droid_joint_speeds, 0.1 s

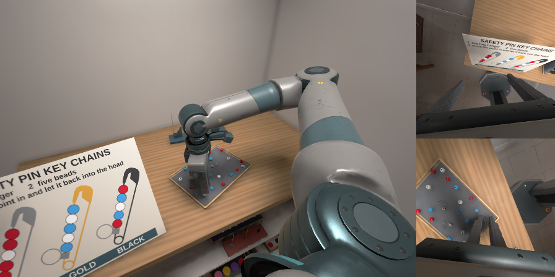R joints 98 71 -107 133 -92 87 26, 405 -377 881, -9 -7 -99, -58 81 0, 19. L joints 120 28 -91 104 -61 97 -102, 514 94 1172, 0 0 -100, 0 -100 0, 128. Torso joints 665. Base. Head -48 37. Camera 113 -66 1405, 54 -59 -60, -74 -67 0

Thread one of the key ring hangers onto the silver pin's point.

[0.01, 0.00, -0.16, -0.05, -0.01, -0.12, 0.56, 0.85, 0.03, 0.00, -0.01, -0.02, 0.03, 0.01, -0.02, 0.00, -0.013, 0.000, 0.000, 0.00, 0.00, 0.00]
